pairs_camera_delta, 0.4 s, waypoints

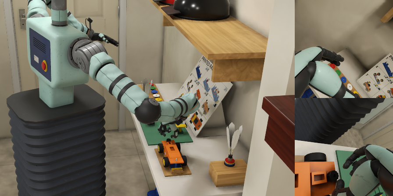R 92 172 1737, 5 92 38, -81 -18 56, 13, tips 12 21 90, 15 58 91, 6 36 58. L -190 -300 2161, 79 48 -37, -44 3 -90, 81, tips 13 10 103, 18 -89 104, 3 -89 105. Base. Camera 1747, 3 -91 -42

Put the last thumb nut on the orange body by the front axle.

R: position x=-3 y=-22 z=+39 rotation rx=+1.8 ry=+22.1 rz=+11.0 grip=+1 thumb thumb_x=+1 thumb_y=+0 thumb_z=+0 index index_x=-1 index_y=+0 index_z=+0 middle middle_x=+0 middle_y=+0 middle_z=+3 | L: position x=+0 y=+0 z=+0 | base forward=+0 left=+0 turn_left=+0.0
